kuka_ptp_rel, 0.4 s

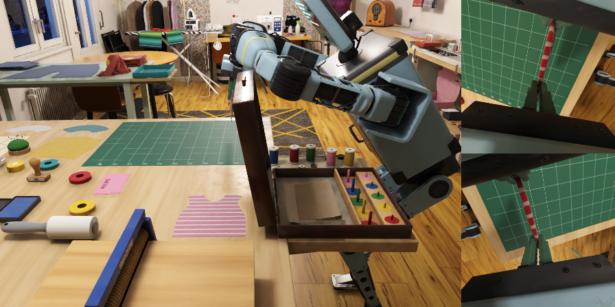R joints 143 18 -83 84 94 -100 -23, 568 -62 162, 23 -1 -97, 97 -1 23, 6. L joints 142 16 -82 83 94 -100 -23, 566 48 160, 22 -1 -97, -97 2 -22, 6. Torso joints 295. Base. Camera 530 1404 523, 3 -92 -40, -100 -2 -3

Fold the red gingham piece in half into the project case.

R: PTP_REL {A1 3.07, A2 -0.74, A3 -0.53, A4 1.71, A5 -1.59, A6 1.51, A7 1.72}
R: GRIP(4.2)
L: PTP_REL {A1 2.09, A2 2.72, A3 0.85, A4 4.89, A5 -2.36, A6 0.38, A7 2.45}
L: GRIP(5.2)
